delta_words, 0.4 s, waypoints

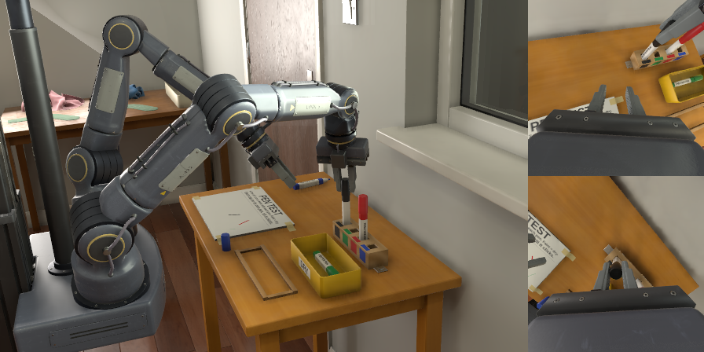R 161 510 1316, 9 97 23, 93 0 -36, 20. L 34 524 1413, 60 79 -11, -5 -10 -99, 36. Base. Camera 645, -2 34 94, 100 6 0

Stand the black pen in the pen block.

R down 9 close 20
